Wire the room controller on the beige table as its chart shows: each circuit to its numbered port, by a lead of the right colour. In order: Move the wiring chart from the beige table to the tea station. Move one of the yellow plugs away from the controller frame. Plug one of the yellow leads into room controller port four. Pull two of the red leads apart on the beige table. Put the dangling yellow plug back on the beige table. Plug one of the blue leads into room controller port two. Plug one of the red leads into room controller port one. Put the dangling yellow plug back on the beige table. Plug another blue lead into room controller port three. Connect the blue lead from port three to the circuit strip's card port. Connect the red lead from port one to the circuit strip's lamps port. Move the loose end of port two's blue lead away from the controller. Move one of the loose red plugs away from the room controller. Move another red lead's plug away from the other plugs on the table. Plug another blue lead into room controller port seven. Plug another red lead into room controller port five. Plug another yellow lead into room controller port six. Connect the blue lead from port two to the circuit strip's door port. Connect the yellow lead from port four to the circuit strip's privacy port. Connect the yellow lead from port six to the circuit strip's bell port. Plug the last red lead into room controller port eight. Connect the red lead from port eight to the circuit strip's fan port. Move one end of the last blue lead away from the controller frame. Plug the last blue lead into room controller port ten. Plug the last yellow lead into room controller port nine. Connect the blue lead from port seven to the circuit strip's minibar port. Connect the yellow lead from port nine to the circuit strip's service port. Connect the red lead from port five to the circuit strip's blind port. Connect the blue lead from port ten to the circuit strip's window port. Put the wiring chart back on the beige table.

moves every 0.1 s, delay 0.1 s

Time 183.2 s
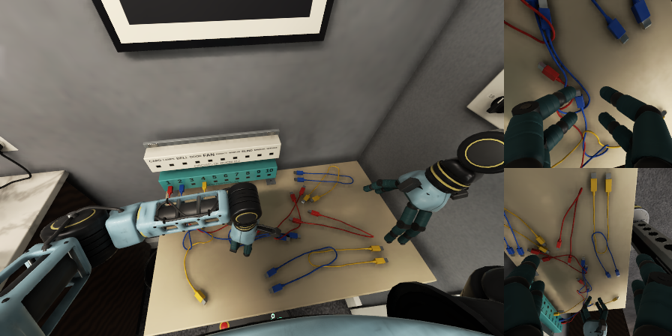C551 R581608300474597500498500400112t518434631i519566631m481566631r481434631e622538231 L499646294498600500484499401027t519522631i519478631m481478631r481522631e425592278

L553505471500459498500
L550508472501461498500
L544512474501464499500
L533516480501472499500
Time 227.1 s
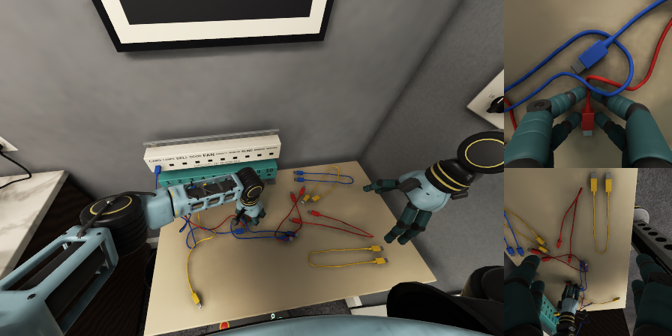C551 R581608300474597500498500400112t518434631i519566631m481566631r481434631e622538231 L497665323500600500416500555001t518509631i519492631m481484631r481516631e436586283

Lt500496500i500505500
Lt500495500i500506500
Lt500494500
Lt500493497i500510495m500509497r500491497
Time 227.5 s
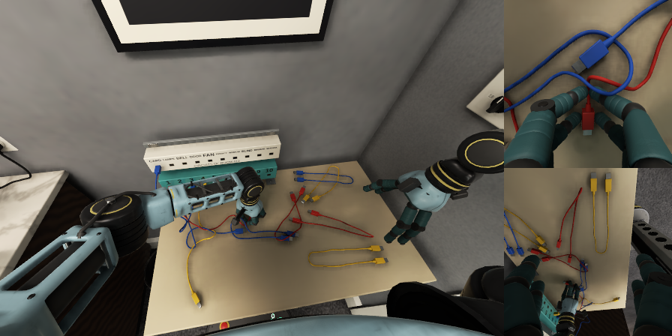C551 R581608301474597500498500400112t518434631i519566631m481566631r481434631e622538231 L497664323500600500416500555000t518508633i519493633m481484631r481516631e436586284

Lt500482490i500526484m500525488r500475488
Lt500473482i500539470m500537477r500463477
Lt500471481i500541467m500539474r500461474
hold
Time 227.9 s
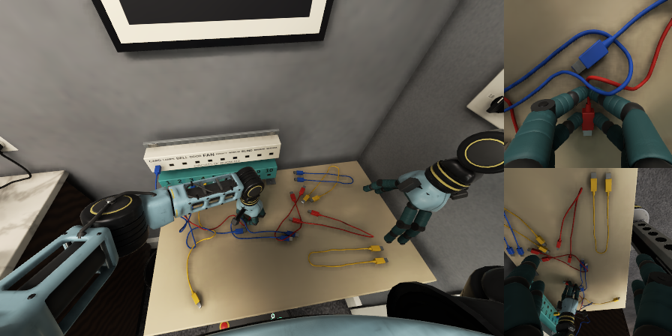C551 R581608301474597500498500400112t518434631i519566631m481566631r481434631e622538231 L497665323500600499416500555000t518505631i519495631m481488630r481513630e436586283

hold
hold
hold
hold
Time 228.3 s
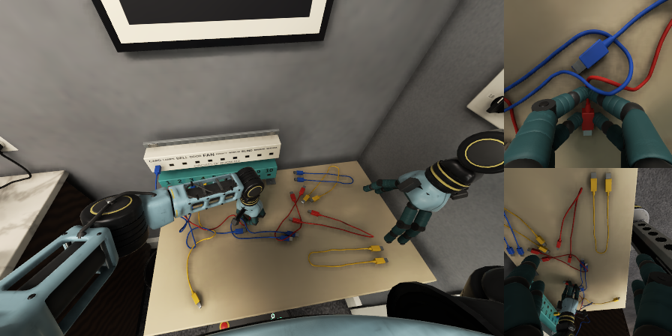C551 R581608300474597500498500400112t518434631i519566631m481566631r481434631e622538231 L497665323500600500416500555000t518505631i519495631m481487630r481513630e436586283

hold
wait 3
L500497500
L502493503
L512493513500501500500
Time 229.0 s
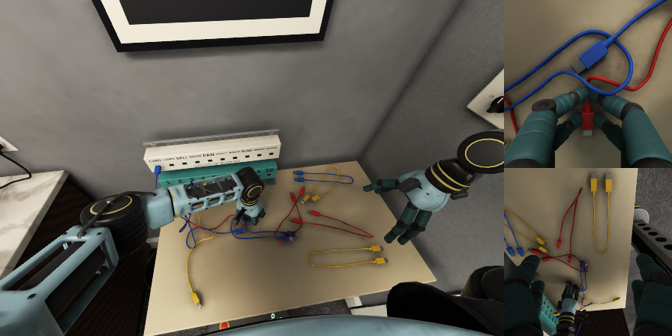C551 R581608300474597500498500400112t518434631i519566631m481566631r481434631e622538231 L498664323500600500416500555000t518505631i519495631m481487630r481513630e437586283

L522494523500502500500
L527490528
L524481525
L506467514501496500500e508482508
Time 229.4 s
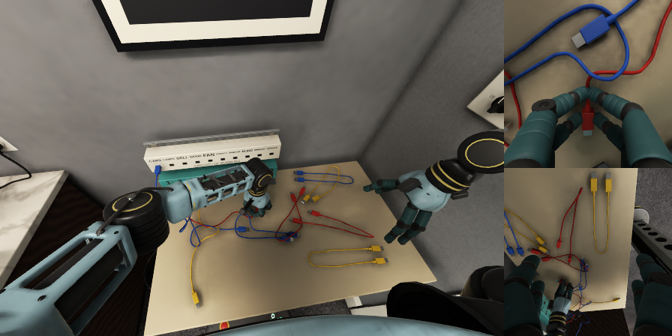C551 R581608300474597500498500400112t518434631i519566631m481566631r481434631e622538230 L505661332499600499417500556000t518505631i519495631m481487630r481513630e450583284

L486457501501491500500
L467455489501487500500
L457456482501486499500
L452459479501486499500i500538469
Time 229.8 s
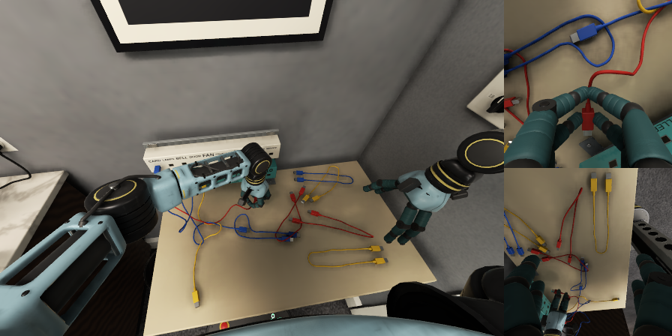C551 R581608300474597500498500400112t518434631i519566631m481566631r481434631e622538230 L498646331500600500411500545000t518505631i519496631m481487630r481513630e436578287

L450459480501485500500
L449459484500485500500e445484491
L448459487500485500500e449482488
L447459489499485500500e452481485
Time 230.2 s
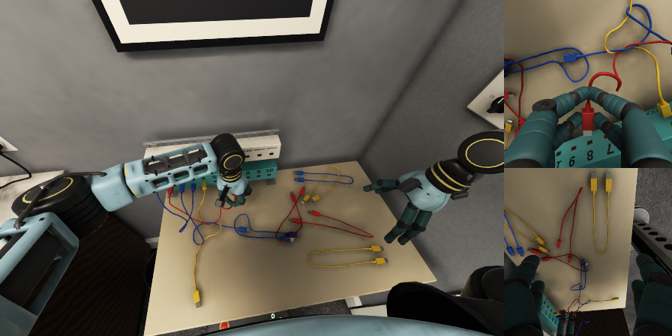C551 R581608300474596500498500400112t518434631i519566631m481566631r481434631e622538230 L481632325501600503404500529000t518505631i519496631m481487630r481513630e415573284

L447460489500485500500
L447459490500485500500
L447460490500485500500
L445463493500484501500
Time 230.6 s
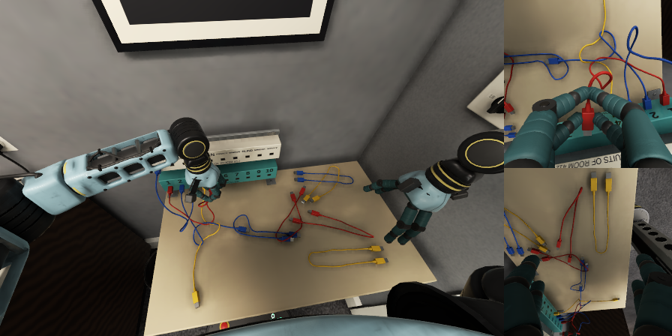C551 R581608300474596500498500400112t518434631i519566631m481566631r481434631e622538230 L464618322501600504401500512000t518505631i519496631m481487630r481513630e400567277

L443468496500484501500
L441475499500483501500
L443482503500484500500
L454495511500488500500
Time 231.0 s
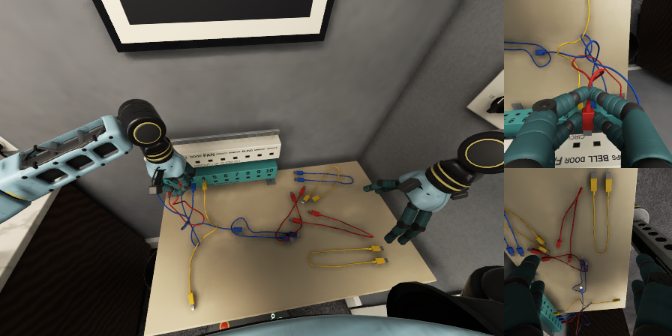C551 R581608300474596500498500400112t518434631i519566631m481566631r481434631e622538231 L444609322500600504400500492000t518505631i519496631m481487630r481513630e389563268

L469507519500492501500
L483518523
L492524523e508506508
L496524517e507505507
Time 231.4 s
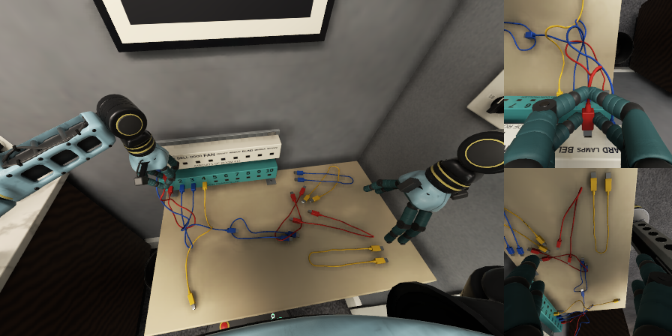C551 R581608301474597500498500400112t518434631i519566631m481566631r481434631e623538231 L436614329499600504401500485000t518505631i519496631m481487630r481513630e389564267

L498519510501500500500
L498512504
hold
hold
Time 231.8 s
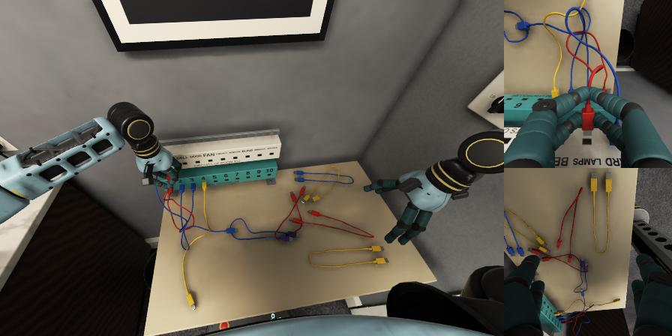C551 R581608300474597500498500400112t518434631i519566631m481566631r481434631e622538230 L436619332499600504401500485000t518505631i519496631m481487630r481513630e390565269

hold
hold
hold
L500499503
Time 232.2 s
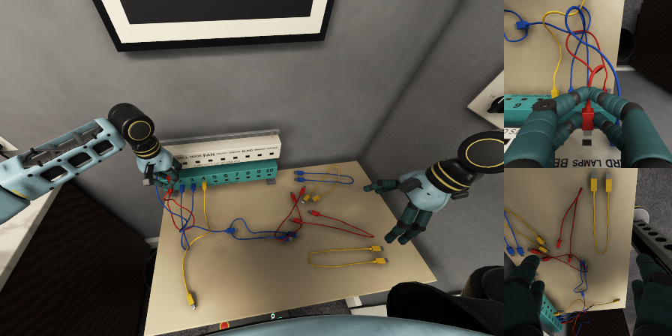C551 R581608300474597500498500400112t518434631i519566631m481566631r481434631e622538230 L436619332499600504401500485000t518505631i519496631m481487630r481513630e390565268

L500499508500499500500
L499499510
L499499509
L498499507
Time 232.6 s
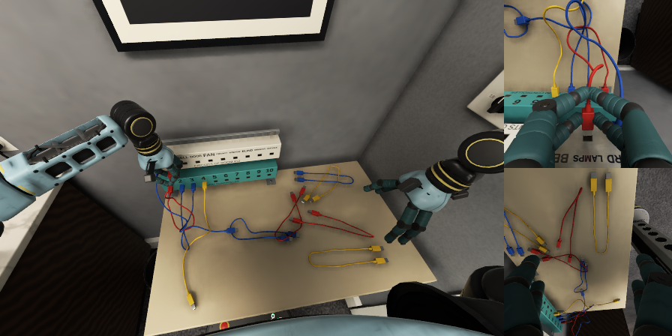C551 R581608300474597500498500400112t518434631i519566631m481566631r481434631e622538230 L436619335499600504401500484000t518505631i519496631m481487630r481513630e392565270

L498499506
L498499505501500500500
L499500504
hold
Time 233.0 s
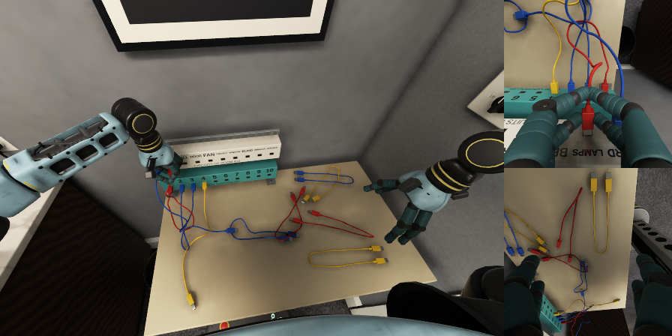C551 R581608300474597500498500400112t518434631i519566631m481566631r481434631e622538231 L435619337499600504401500484000t518505631i519496631m481487631r481513630e393565272

hold
hold
hold
L499499504
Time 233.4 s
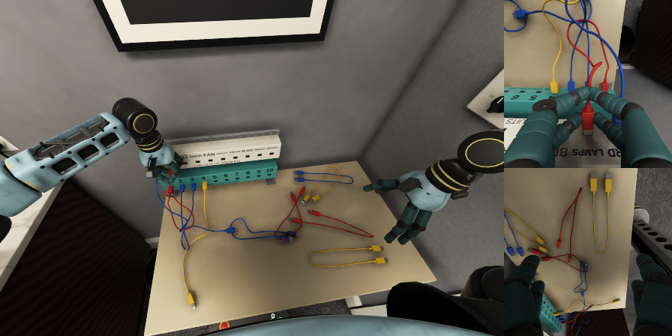C551 R581608301474597500498500400112t518434631i519566631m481566631r481434631e622538231 L435619338499600504401500484000t518505631i519496631m481487631r481513630e393565272

L498499508
L498499511m500538473
L498499513
L497500512
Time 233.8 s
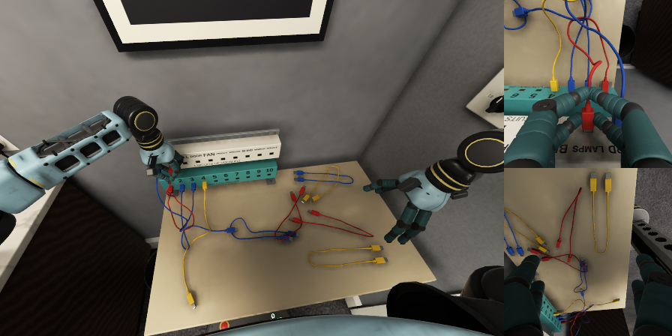C551 R581608301474597501498500400112t518434631i519566631m481566631r481434631e622538232 L435619340499600504401500484000t518505631i519496631m481487631r481513630e394565274

hold
L499500504
L500500499
L500500499
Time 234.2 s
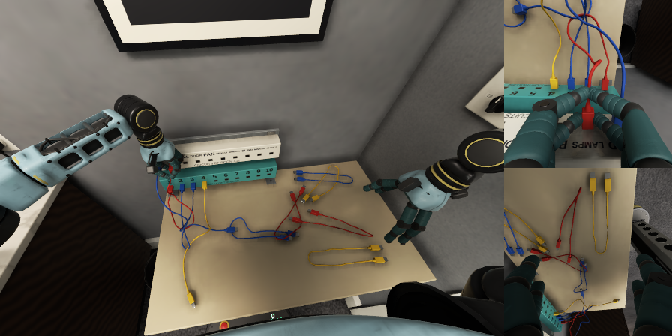C551 R581608301474597501498500400112t518434631i519566631m481566631r481434631e622538232 L435618341499600504401500484000t518505630i519496631m481487631r481513630e395565274

L500500499
hold
hold
L500499499
hold
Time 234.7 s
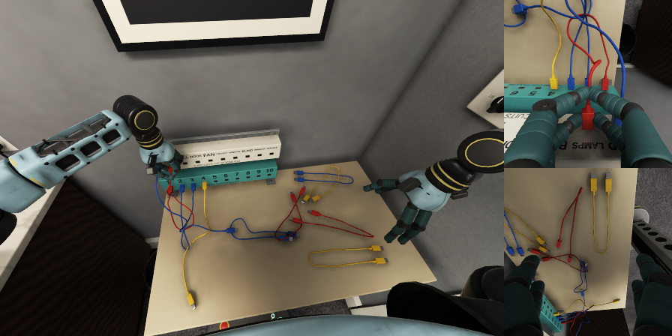C551 R581608301474597500498500400112t518434631i519566631m481566631r481434631e623538231 L435618340499600505401500484000t518505630i519496631m481487631r481513630e394565273

hold
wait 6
Lt500478486i500533475m500534478r500467479
Lt500494495i500514490m500518491r500483492
Lt500511500i500490499m500498499r500502499
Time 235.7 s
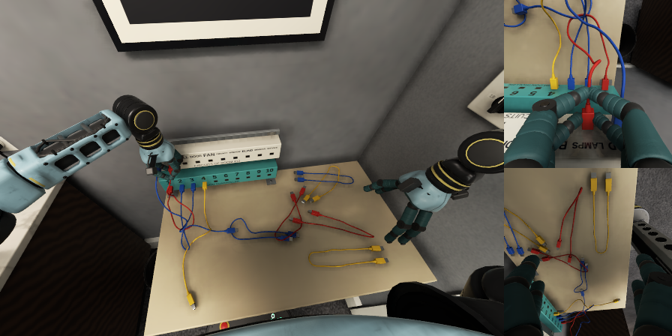C551 R581608300474597500498500400112t518434631i519566631m481566631r481434631e623538230 L435618340499600505401500484000t518506630i519496631m481487631r481513630e394565273

L500500500t500516501i500483500m500491500r500509501
Lt500517502i500481501m500490501r500509501
Lt500508501m500492501r500508501
Li500495500m500497500r500503500
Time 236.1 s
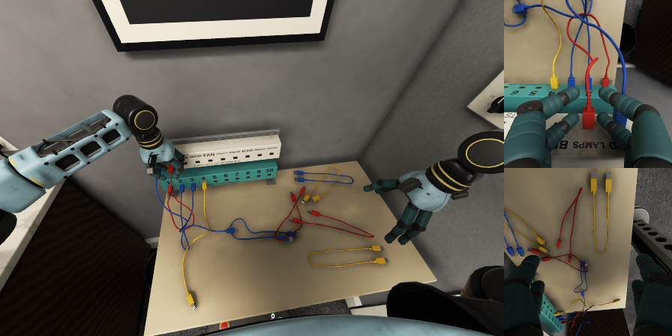C551 R581608300474597500498500400112t518434631i519566631m481566631r481434631e622538230 L435618340499600505401500484028t518523631i519478631m481478631r481522631e394565273

Lt500499500
L499499498i500501500m500501500r500499500
L499498498
L500495495
L501491490
L503485479500501500500
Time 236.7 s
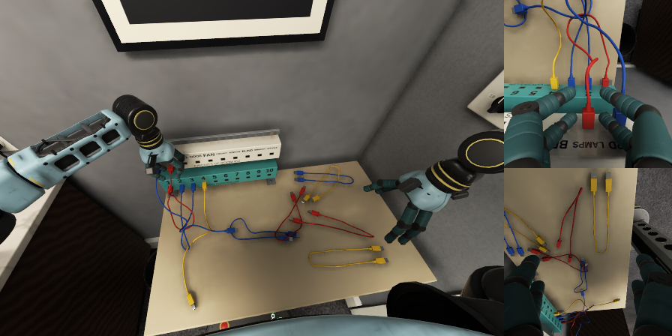C551 R581608300474597500498500400112t518434631i519566631m481566631r481434631e622538230 L435618339499600505401500484028t518522631i519478631m481478631r481522631e393565272

L506479467500502500500
L512480460499509500500
L519486459499520500500
L526493465498530500500
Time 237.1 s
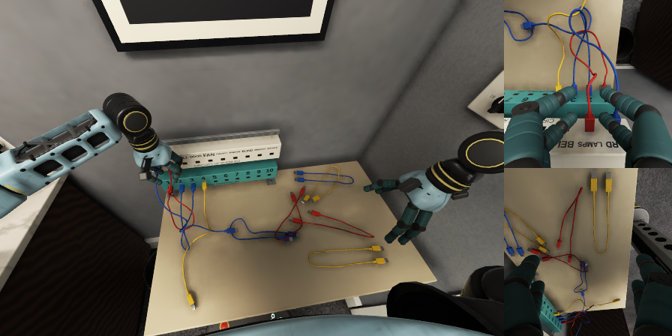C551 R581608300474597500498500400112t518434631i519566631m481566631r481434631e623538230 L438611329499600505400500490027t518522631i519478631m481478631r481522631e389563267

L530499473498537500500
L532503481497541500500
L533506486498543500500e512501513
L532515488498542500500
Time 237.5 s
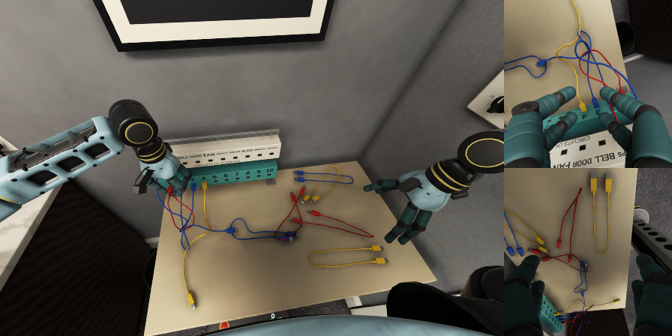C551 R581608301474597500498500400112t518434631i519566631m481566631r481434631e622538231 L448611320501600503406500533027t518522631i519478631m481478631r481522631e390564270

L532528488499540501500
L531541487499539501500
L531550487499538501500
L531555486499537500500
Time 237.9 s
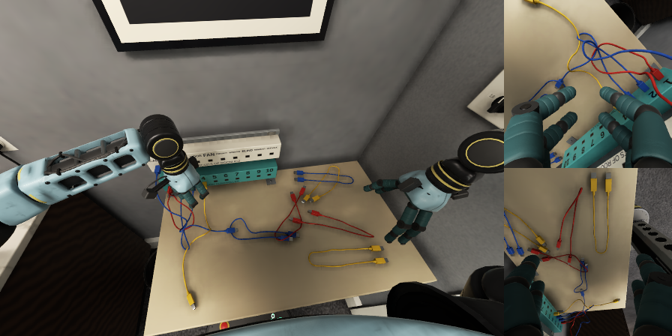C551 R581608300474597500498500400112t518434631i519566631m481566631r481434631e622538231 L459621316500600501432500574027t518522631i519478631m481478631r481522631e396568274

L532558486500537500500
L530557487500535500500
L527556489501531501500
L520549492501523500500
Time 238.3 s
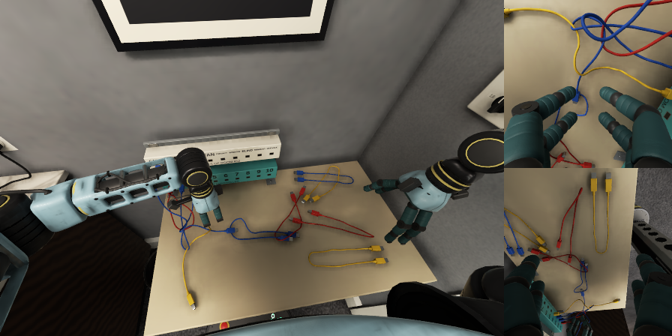C551 R581608300474597500498500400112t518434631i519566631m481566631r481434631e622538230 L470641312499600499470501595027t518522631i519478631m481478631r481522631e405577277

L512539495501514500500e514512503
L504525497
hold
L499504499
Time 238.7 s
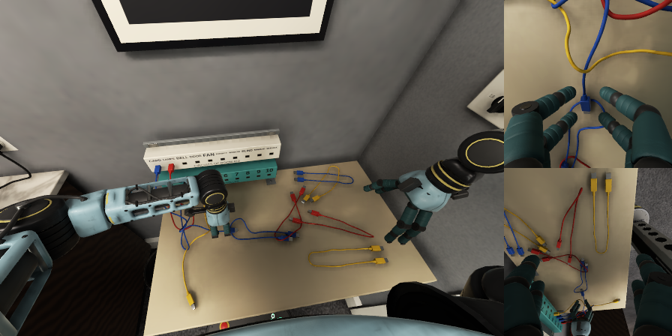C551 R581608300474597500498500400112t518434631i519566631m481566631r481434631e622538230 L474654311499600499486500599027t518522631i519478631m481478631r481522631e408580278

hold
L499500499
hold
L500500498500498503500
L500501498498496508500
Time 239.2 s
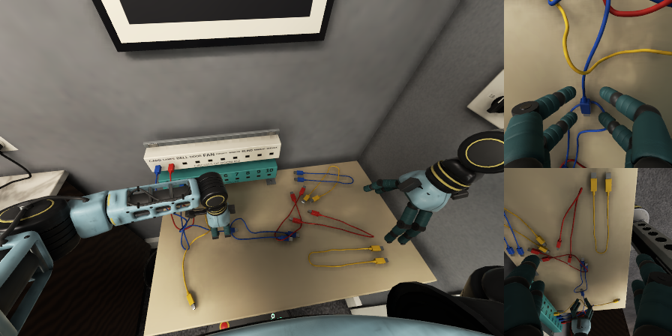C551 R581608300474597500498500400112t518434631i519566631m481566631r481434631e622538231 L474655311499600500486500599027t518522631i519478631m481478631r481522631e409580278

L501503497497494514500
L502505497496493518500
L502507496496493519500
L502509497497494517500
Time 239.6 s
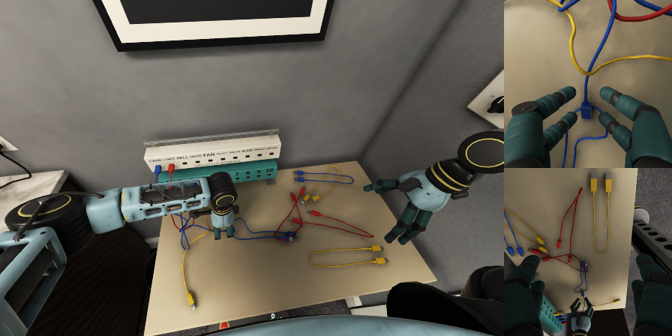C551 R581608300474597500498500400112t518434631i519566631m481566631r481434631e622538231 L474656310483598495479501598027t518522631i519478631m481478631r481522631e419581282

L501511497498496512500
L500513498
L499510498
L499506499
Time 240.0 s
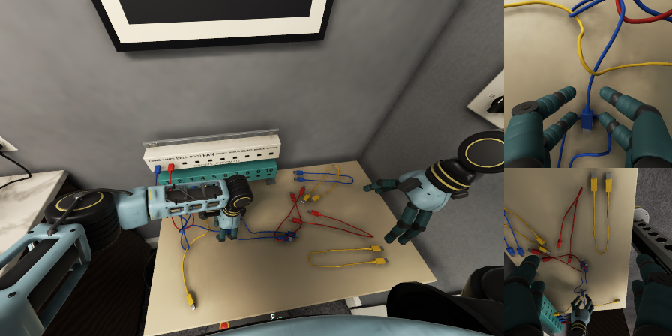C551 R581608300474597500498500400112t518434631i519566631m481566631r481434631e622538230 L474660309470595492474500597027t518522631i519478631m481478631r481522631e425583283

hold
hold
hold
L500502499t500494500i500504500m500505500r500495500
L500503499
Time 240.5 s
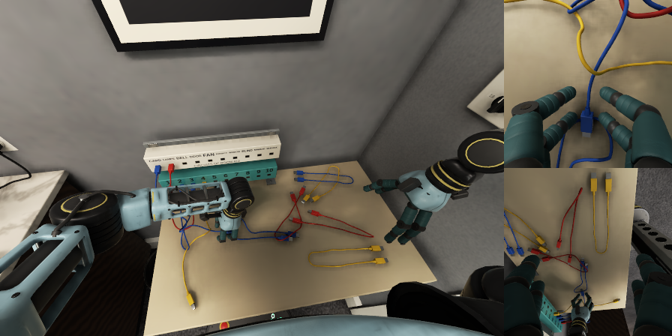C551 R581608300474597500498500400112t518434631i519566631m481566631r481434631e622538230 L475661310470595492475500597025t518520631i519479631m481479631r481521631e425583283

L500503499t500494500i500504500m500505500r500495500
Lt500494500i500504500m500505500r500495500
Lt500494500i500504500m500505500r500495500
Lt500494500i500504500m500505500r500495500
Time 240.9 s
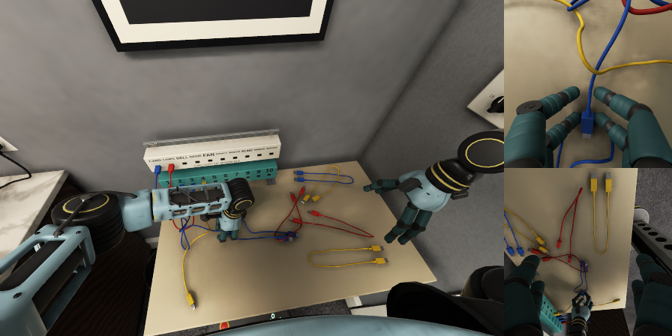C551 R581608300474597500498500400112t518434631i519566631m481566631r481434631e622538231 L475662310470595492475500597012t518512631i519484631m481485631r481515631e426584283

Lt500494500i500504501m500501500r500499500
Lt500494499i500504500m500500499r500500499
Lt500494499i500505500m500500499r500500499
Lt500494500i500505500
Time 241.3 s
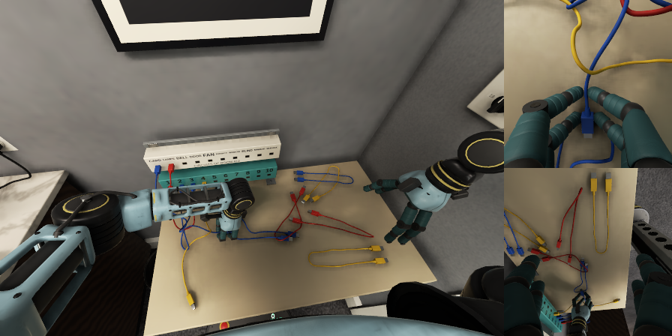C551 R581608300474597500498500400112t518434631i519566631m481566631r481434631e622538231 L475662310470595492475500597001t518505631i519488631m481484631r481515631e426584283

Li500505500
Li500506500
Lt500497499i500508499
Lt500492497i500510496m500507498r500493498
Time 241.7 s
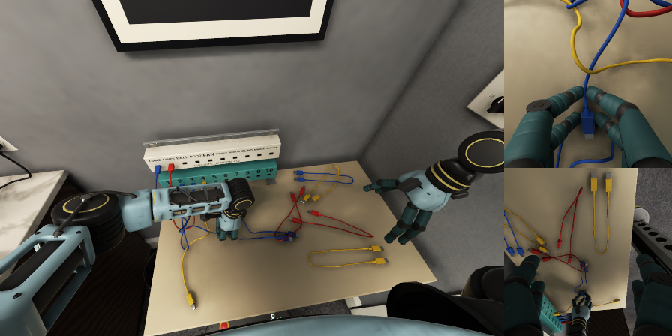C551 R581608300474597500498500400112t518434631i519566631m481566631r481434631e622538231 L475662310470595492475500597000t518505633i519489633m481484631r481515631e426584283

Lt500481489i500525485m500523489r500477489
Lt500472481i500537473m500536478r500465478
Lt500470478i500541468m500538473r500462473
Lt500472480i500539470m500538474r500463474
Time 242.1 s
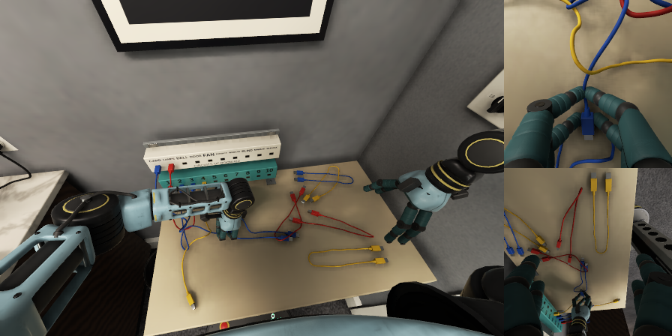C551 R581608300474597500498500400112t518434631i519566631m481566631r481434631e622538231 L475662310470595492475500597000t518502631i519491631m481487630r481513630e426584283

L499498499
L499494499
L499490498500501500500
L498486496500506499500
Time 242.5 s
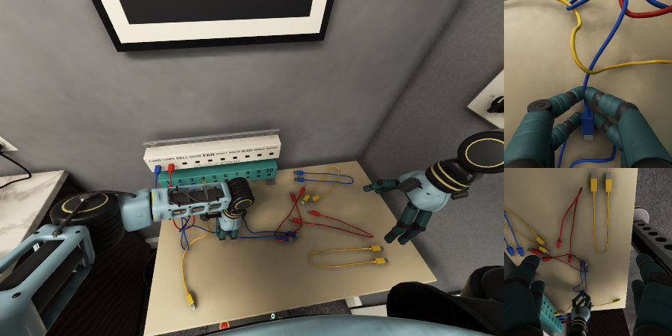C551 R581608300474597500498500400112t518434631i519566631m481566631r481434631e622538230 L475660310470595492475500597000t518501631i519491631m481487630r481513630e425583283

L496487493501513497500
L493491490501522495500
L491496488501529494500
L490499486500533493500
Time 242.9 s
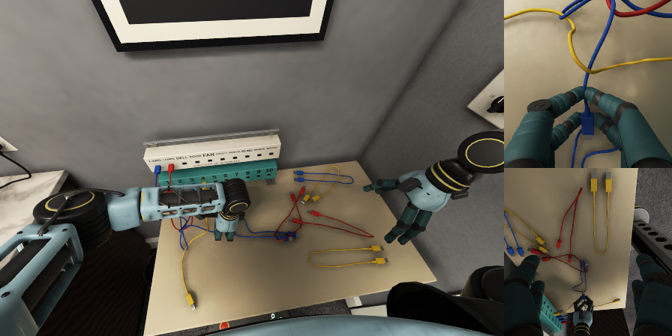C551 R581608300474596500498500400112t518434631i519566631m481566631r481434631e622538230 L473657307474597500497500600000t518501631i519491631m481487630r481513630e419581282

L491500485499535493500
L491500485498536492500
L492500485497537493500
L492501485496537493500
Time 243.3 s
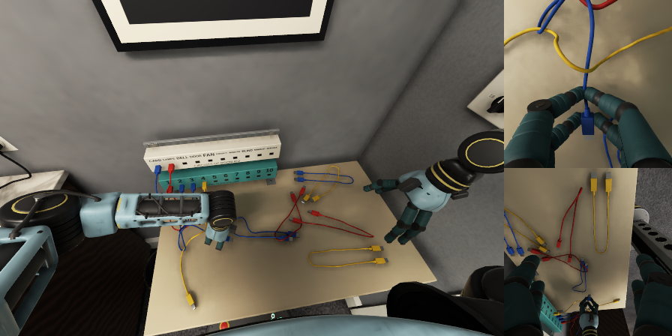C551 R581608300474596500498500400112t518434631i519566631m481566631r481434631e622538231 L471657303484598507539500592000t518501631i519491631m481487630r481513630e410578280

L492502485496537493500
L493502486495537493500
L494504485494537494500
L495505486494535495500
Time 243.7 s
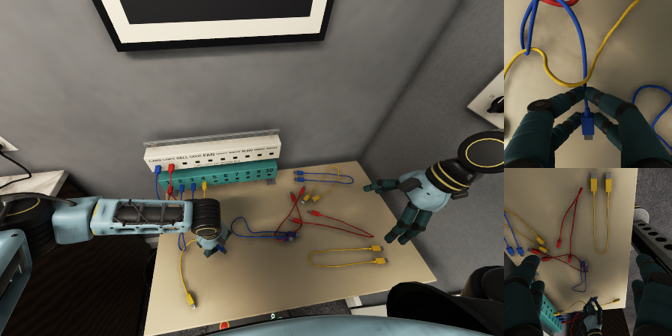C551 R581608301474597500498500400112t518434631i519566631m481566631r481434631e622538231 L469658298495600506575500566000t518501631i519491631m481487630r481513630e403575277

L496507487495531496500e493493498
L497510490496521497500
L498513494498512499500
L498513497499505500500
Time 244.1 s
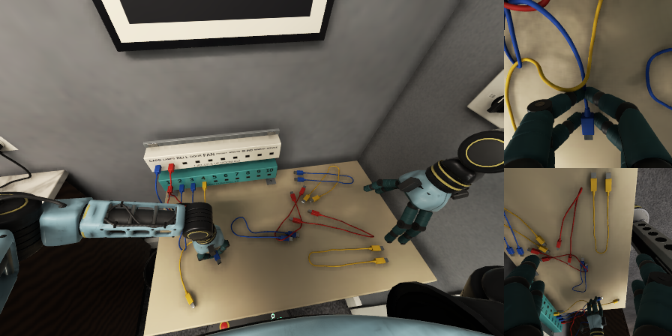C551 R581608301474597500498500400112t518434631i519566631m481566631r481434631e622538231 L468661294500600501591500542000t518501631i519491631m481487630r481513630e401573276

L499510498
hold
L499502499
hold
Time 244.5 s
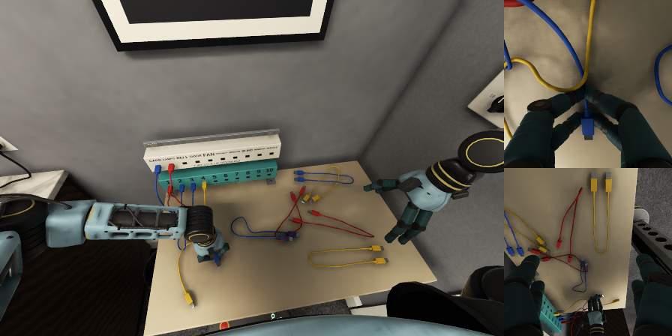C551 R581608301474597500498500400112t518434631i519566631m481566631r481434631e622538231 L468664294499600501592500540000t518501631i519491631m481487630r481513630e402575276

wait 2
R493507502500501499500t500506500i500494500m500494500r500506500 Lt500474482i500538471m500537475r500463475
R485515506500502497500t500512500i500488500m500488500r500512500 Lt500484489i500529481m500528483r500472484
R475527512500504495500t500512500i500489500 Lt500504498i500507495m500509496r500492496
R468536516500505493500t500511499i500490499m500490499r500510499 L500499500t500517500i500489499m500493500r500507500
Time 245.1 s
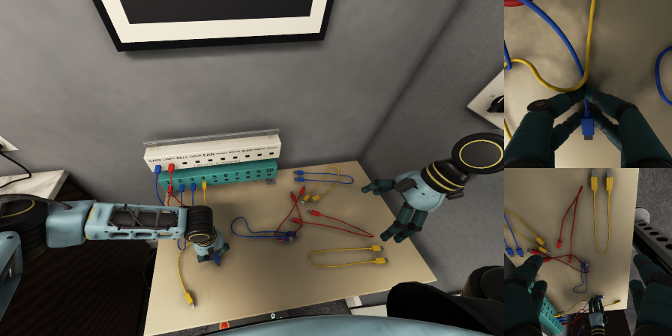C551 R578611302476597500496499400099t518443631i519558632m481558632r481442632e624539237 L468664294499600501592500540000t518502630i519492631m481487630r481513630e402575276

R463541518500506491500t500511500i500490500m500490500r500510500 Lt500520501i500485501m500491501r500509501
R461543519500506491500t500512500i500489500m500489500r500511500 L500497499t500518501i500484501m500491501r500509501
R460543519500506491500t500513500i500488500m500489500r500512500 L499491498t500507501i500493501m500495501r500505501
R460544519500506491500t500512500i500489500m500489500r500511500 L498483497r500502500
